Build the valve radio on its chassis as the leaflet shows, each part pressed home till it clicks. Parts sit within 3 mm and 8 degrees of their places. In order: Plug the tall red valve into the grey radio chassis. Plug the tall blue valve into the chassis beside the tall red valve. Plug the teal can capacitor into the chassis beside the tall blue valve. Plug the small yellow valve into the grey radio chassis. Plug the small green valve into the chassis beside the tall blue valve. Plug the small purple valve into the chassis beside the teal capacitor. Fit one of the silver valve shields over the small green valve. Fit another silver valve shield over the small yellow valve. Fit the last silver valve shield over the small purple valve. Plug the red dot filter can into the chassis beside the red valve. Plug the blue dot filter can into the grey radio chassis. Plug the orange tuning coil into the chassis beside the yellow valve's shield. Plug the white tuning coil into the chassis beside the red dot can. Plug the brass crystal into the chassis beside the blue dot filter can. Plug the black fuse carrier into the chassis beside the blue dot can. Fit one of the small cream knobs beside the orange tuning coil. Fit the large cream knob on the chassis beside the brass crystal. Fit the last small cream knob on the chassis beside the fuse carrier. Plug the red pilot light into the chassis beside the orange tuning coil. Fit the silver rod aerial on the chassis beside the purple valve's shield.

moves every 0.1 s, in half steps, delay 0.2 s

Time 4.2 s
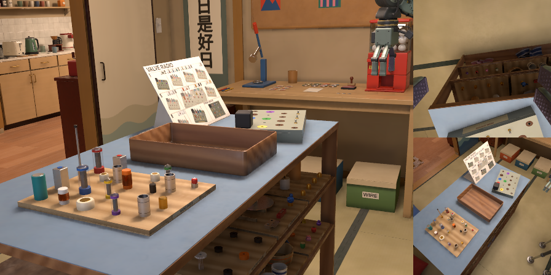C514 R647551643500600500439500421120e730526652

hold
B501501500
B503504499
B505508497
B508513495
B512517494
B515520493
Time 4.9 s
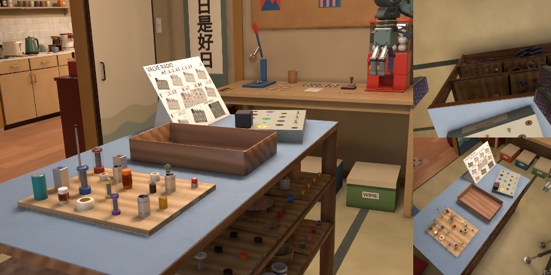C514 R646551643500600500439500421120e728526652

B517524492
B519527491
B521530490
B523533488
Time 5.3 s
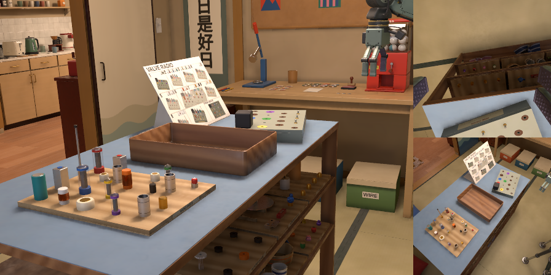C514 R638551642500600500437500422120e721526649

B525536487
B527539487
B528541486
B529542485
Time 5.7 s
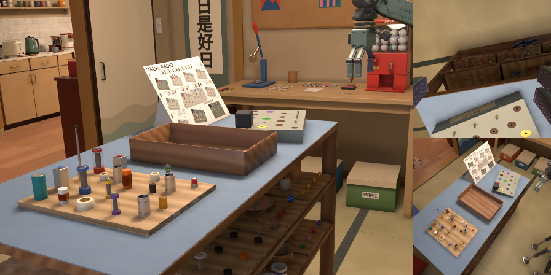C514 R626551640500600500434500425120e708526644

B531544485
B531544485
B532545484
B531544485
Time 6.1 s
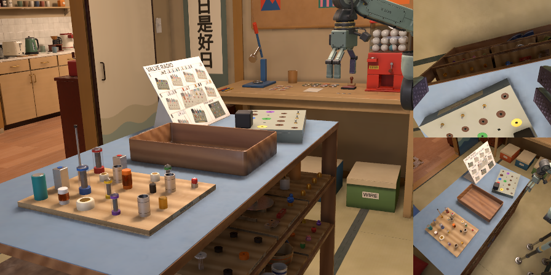C514 R609551638500600500431500427120e692526639

B531544485
B531544485
B530543485
B529541486
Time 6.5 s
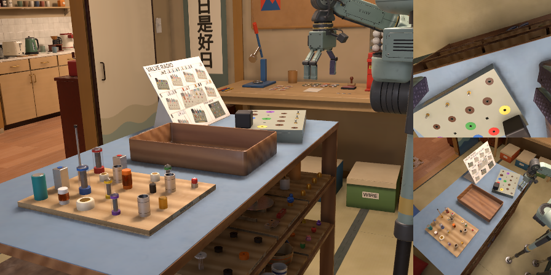C514 R591551637500600500428500431120e674526634

B528539486
B526537487
B525536488
B523533489
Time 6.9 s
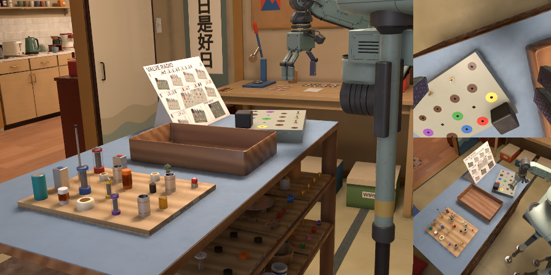C514 R574551637500600500425500434120e657525630

B520529490
B518526491
B516523492
B514519493
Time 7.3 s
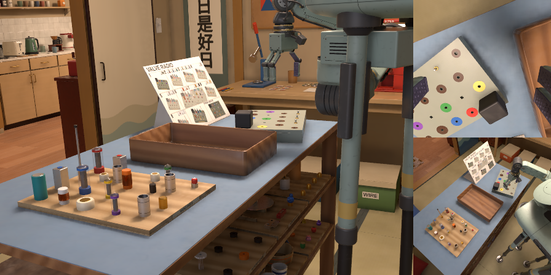C514 R561551637500600500423500436120e644525628

B511516494
B508512496
B505507498
hold
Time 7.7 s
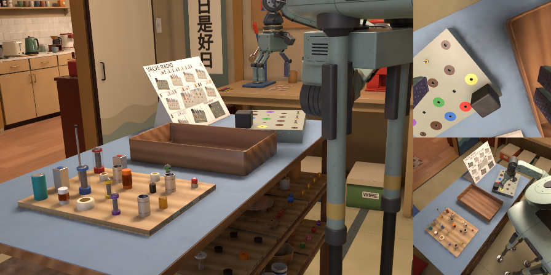C514 R553551638500600500421500438120e635525627

hold
hold
hold
hold
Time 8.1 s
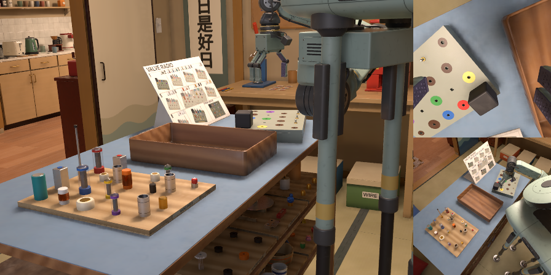C514 R551551638500600500421500438120e634525627

hold
R475484489500500500460e484464496
R447472475500500500460e461444505
R422478463500502500460e441442516
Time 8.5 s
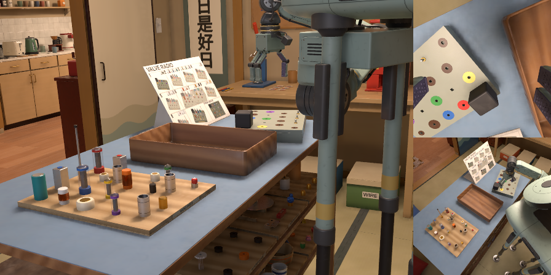C514 R551551638500600500421500438120e634525627

R407494459500504500460e428450525
R403504457500504500460e420454526
R401506455500502502460e410474537
R399508454500502502460e396502553
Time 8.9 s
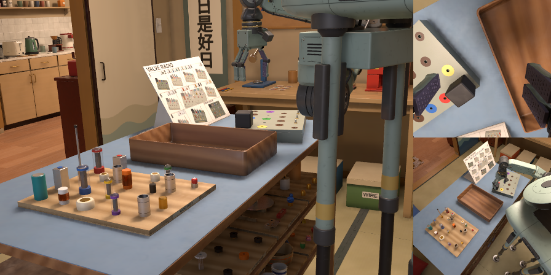C514 R534547630501600500420501440095e622514629

R399510456500502502463e390508550
R401512457500502502500e388510542
R401510455500504502500e387506529
R399512454e379518526
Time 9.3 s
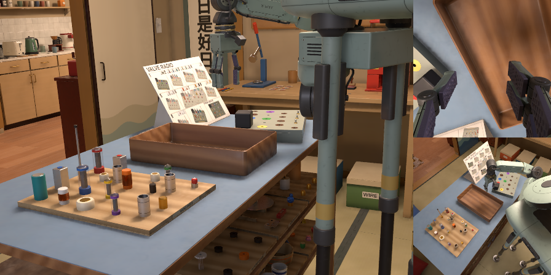C514 R513549621501600500419501441058e600511638

R401514457500502502500e385512513
R399514454500502502500e389502499
R399514454500504502500e385514497
R401514455e388520491
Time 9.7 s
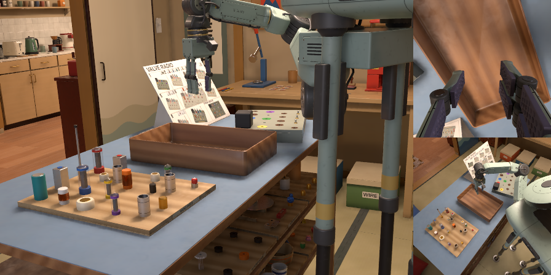C514 R491552611501600500418500443044e576513643

R401516457500502502500
R401516457502504502500
R399516454
R399518454500502502500
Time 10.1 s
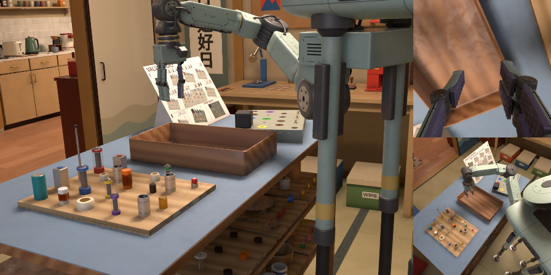C514 R470554601501600500417501444044e552514640

R399518456500502502500
R401520457500504502500
R403520457
R401522457
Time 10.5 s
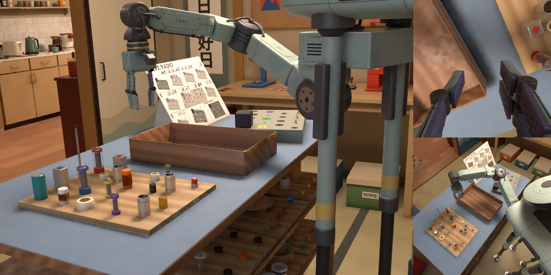C514 R449558592501600500416501446044e531515631

R403526459502502502500
R405534459502504502500
R414538462
R439540474
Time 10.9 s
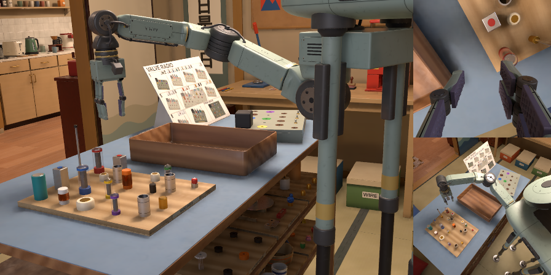C514 R429563582501600500415501448044e512519617

R469540490
R488526500
hold
R500500500
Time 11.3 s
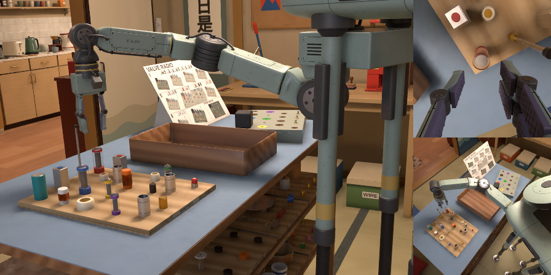C514 R418571577501600500414501448044e502525605

hold
R502506500
R506530501
R508558499
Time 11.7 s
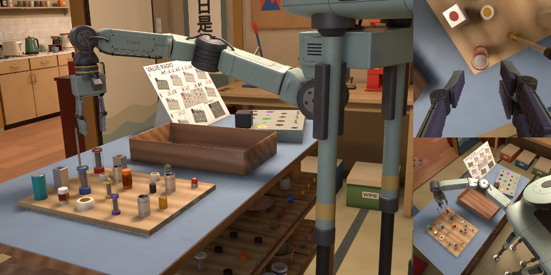C514 R417571577500600500414500448044e502526606

R506574499
R504574499500500500493
R500552500
R500532500
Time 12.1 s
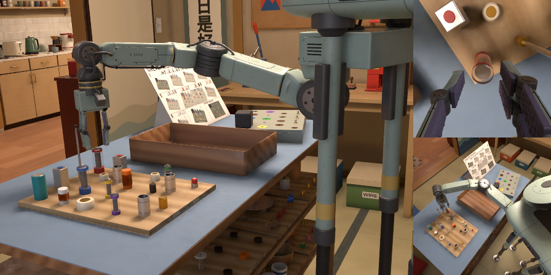C514 R419583577500600500414500448044e503530610

R500514500
R500504500
R500500500
R500500500500500500463
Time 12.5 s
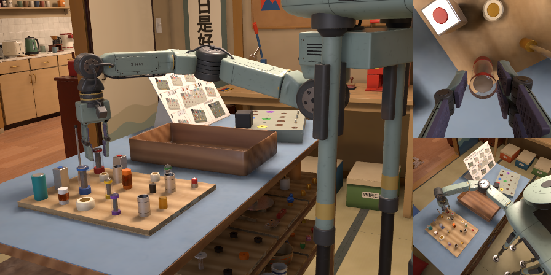C514 R419590577500600500414500448037e502534611

hold
hold
hold
hold
hold
